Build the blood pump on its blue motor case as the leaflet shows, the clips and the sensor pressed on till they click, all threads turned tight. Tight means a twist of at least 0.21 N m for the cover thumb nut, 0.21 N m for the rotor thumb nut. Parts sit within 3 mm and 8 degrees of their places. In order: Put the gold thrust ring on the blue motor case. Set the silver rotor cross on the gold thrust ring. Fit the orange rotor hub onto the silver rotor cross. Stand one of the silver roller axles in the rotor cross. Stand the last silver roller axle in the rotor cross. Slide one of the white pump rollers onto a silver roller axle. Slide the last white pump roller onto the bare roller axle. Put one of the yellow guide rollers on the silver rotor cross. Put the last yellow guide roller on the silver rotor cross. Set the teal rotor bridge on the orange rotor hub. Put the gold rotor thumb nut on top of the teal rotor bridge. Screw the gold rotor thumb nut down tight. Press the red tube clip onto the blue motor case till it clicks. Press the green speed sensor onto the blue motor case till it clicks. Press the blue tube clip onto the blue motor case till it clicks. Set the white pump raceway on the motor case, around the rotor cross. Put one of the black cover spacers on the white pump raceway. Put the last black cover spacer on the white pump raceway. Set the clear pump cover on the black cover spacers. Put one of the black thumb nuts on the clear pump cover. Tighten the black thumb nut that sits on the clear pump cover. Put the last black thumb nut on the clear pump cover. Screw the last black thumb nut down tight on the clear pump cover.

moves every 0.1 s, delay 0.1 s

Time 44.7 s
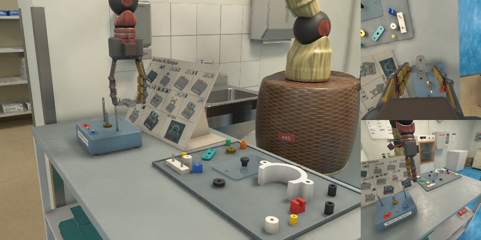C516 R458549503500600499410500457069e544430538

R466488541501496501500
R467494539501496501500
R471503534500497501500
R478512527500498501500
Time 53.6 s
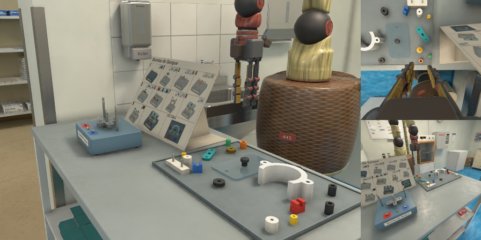C516 R548554506499600500444500583039e597403550

R503548503
R500543502
R500533502
R501522502
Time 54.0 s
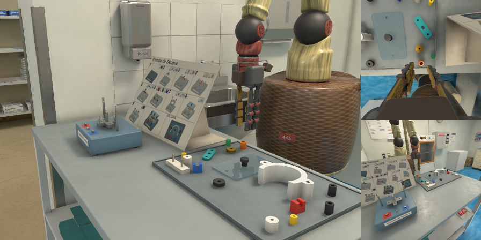C516 R549573506500600500445500584039e587411540

R501514501
R500507500
R500504501
hold
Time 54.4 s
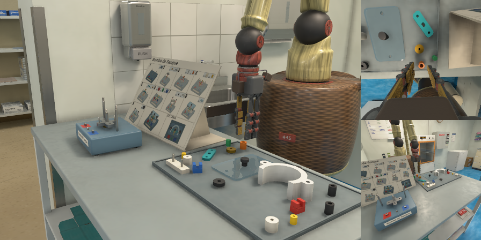C516 R550579506500600500445500584039e583415536

hold
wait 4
R499499501
hold
hold
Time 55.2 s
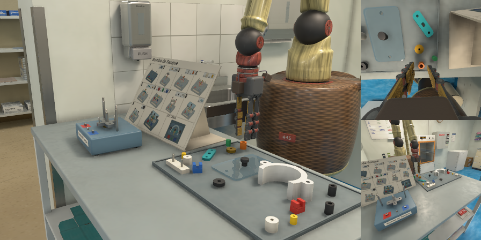C516 R549579506500600500445500584039e582415536

hold
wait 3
R500503502
R500508502
R501513502
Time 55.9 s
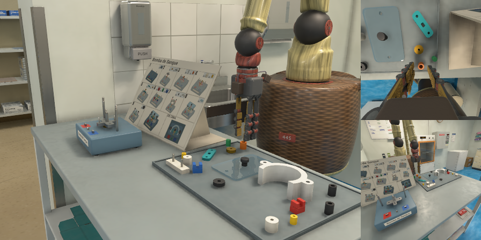C516 R549580506500600500445500584039e582416536

R500515501
R500513501500500500500
R500509501
R501505501
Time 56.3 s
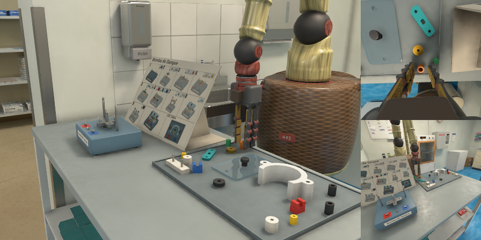C516 R549586507500600500445500584039e578420532

R501503501
hold
hold
hold
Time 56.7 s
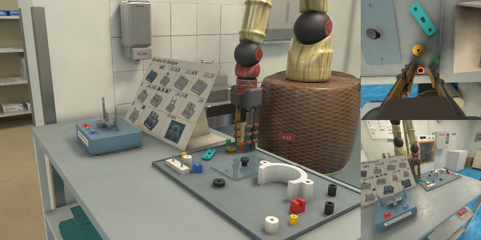C516 R549588507500600500445500584039e577421531

R500498501500500500470
hold
hold
hold
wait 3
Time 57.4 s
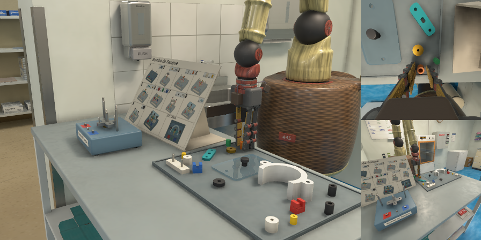C516 R549588507500600500445500584028e577421531

hold
hold
hold
hold
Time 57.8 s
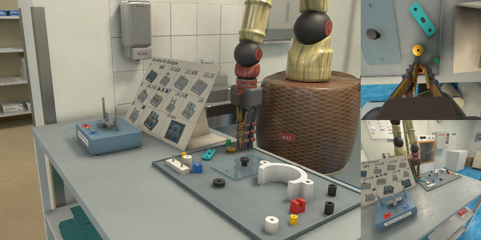C516 R549588507500600500445500584018e577421531

hold
R500492501
R500483501
R500468500
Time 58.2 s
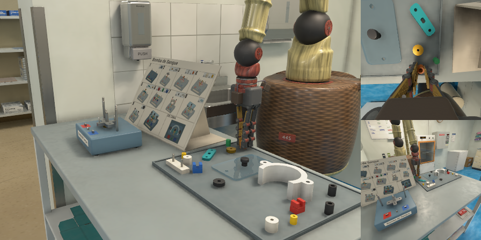C516 R549587507500600500445500584018e578421532

R501456501
R500445500
R501441501
R500440500
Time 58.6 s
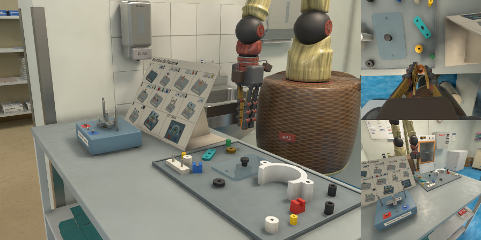C516 R549568507499600499445500584018e588410541

R499441500
R496445501
R490450503
R477460505
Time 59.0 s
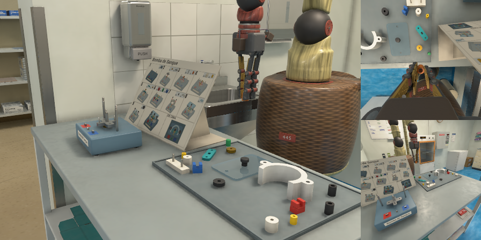C516 R549545507499600500445500584018e601401553

R462469507
R450480510
R443488511500501500500
R441495512
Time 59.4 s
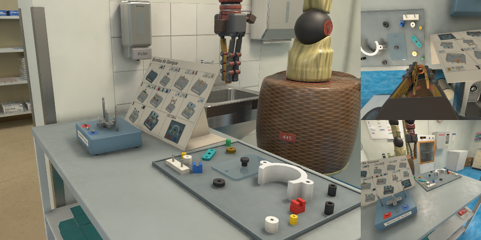C516 R533534509501600500445501584018e600399556

R441498513501501501500
R442500513501501502500
R442500512
R442500512500501501500
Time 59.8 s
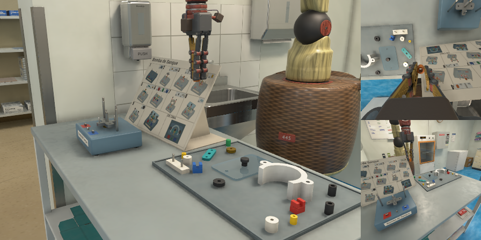C516 R509534514501600500447501585018e586402552

R441500512500501501500
R441501512
R442501512
R443500511500501502500
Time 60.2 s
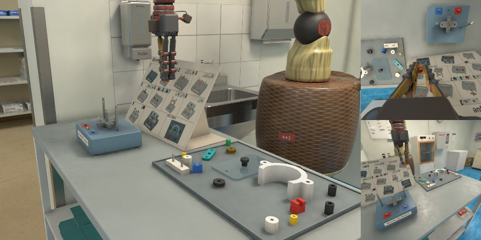C516 R487534518501600500447501585018e569409550

R443500511
R443501511
R443503511500501501500
R444507511
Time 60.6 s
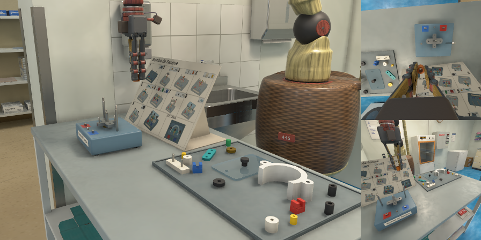C516 R463535522501600500448501586018e553419549

R446513510
R456522509
R467529506
R482533504
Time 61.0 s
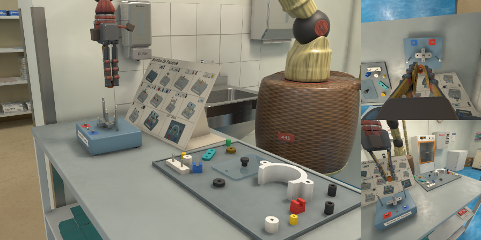C516 R440542526502600500449501586018e536433549

R494531501
R501524500
R502516500
R502509500
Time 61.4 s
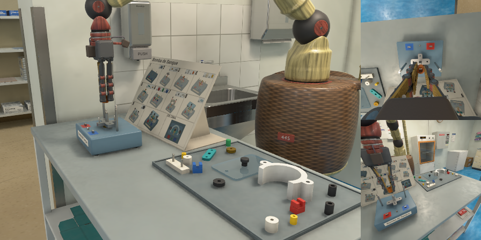C516 R436554527500600500449500586018e531442549

R501505500
hold
hold
hold
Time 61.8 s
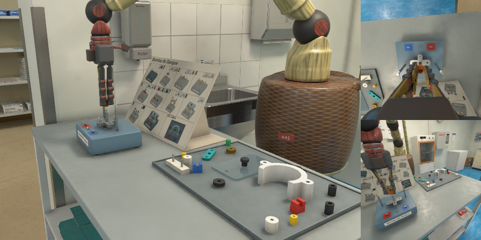C516 R436557527500600500449500586018e530443549

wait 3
R503498500
hold
hold
R502497500
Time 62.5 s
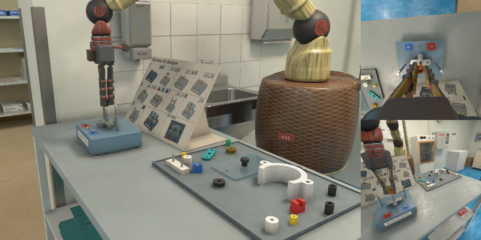C516 R436557527500600500449500586018e530443549

hold
R502498500
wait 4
R502503500501501500500
R502508500
R502512500
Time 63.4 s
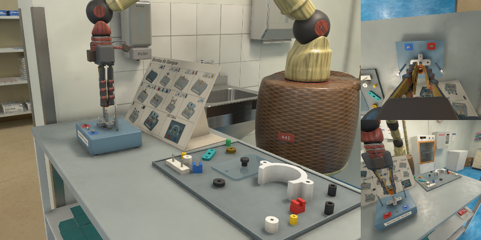C516 R437558527500600500450500586018e530443548

R501511500
R502509500
R502506500
R502503501
